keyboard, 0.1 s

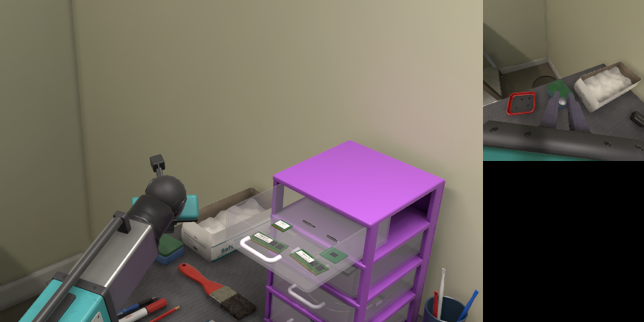R -140 798 1216, -10 69 72, 99 0 14, 19. Camera 926, 2 47 89, 100 -4 0

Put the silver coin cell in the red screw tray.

> a6 f8 w1 x2
